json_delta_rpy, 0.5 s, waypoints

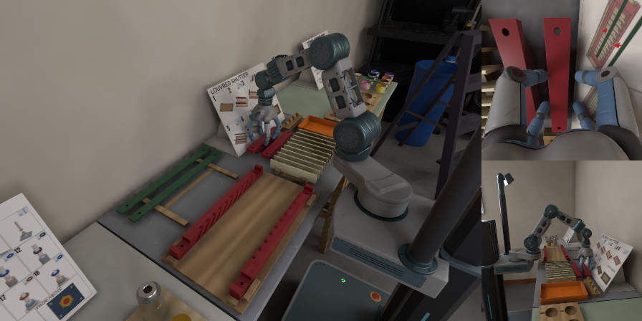R 580 -192 41, 0 0 -100, 68 -74 0, 73, tips 0 -46 158, 45 0 157, 0 46 157, -46 0 157. Base. Camera 84 774 696, 43 -68 -59, -84 -54 1

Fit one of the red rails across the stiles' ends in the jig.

{"arm": {"position": {"x": 5.3, "y": -0.2, "z": 8.6}, "rotation": {"roll": 0.0, "pitch": -0.1, "yaw": 0.0}, "thumb": {"thumb_x": 0.0, "thumb_y": -0.3, "thumb_z": 0.0}, "index": {"index_x": 0.6, "index_y": 0.0, "index_z": 0.2}, "middle": {"middle_x": 0.0, "middle_y": 1.2, "middle_z": 0.8}, "ring": {"ring_x": -0.4, "ring_y": 0.0, "ring_z": 0.0}}, "base": {"forward": 0.1, "left": 0.0, "turn_left": 0.0}}
